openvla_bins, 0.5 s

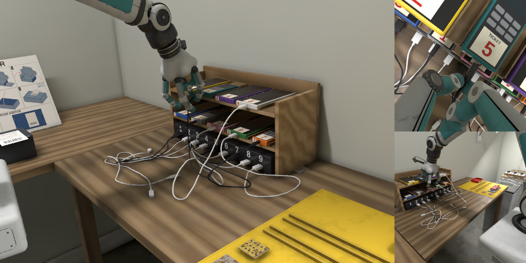R -9 -99 1099, 40 73 56, 42 40 -82, 27, tips 0 -6 145, -20 7 93, 4 9 146, -29 39 146, -46 -15 147. Base. Camera 459, -7 -94 -34

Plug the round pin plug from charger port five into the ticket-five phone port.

129 127 130 126 126 125 44 128 119 135 128 128 128 131 125 130 128 128 128 128 128 128 128 128 128
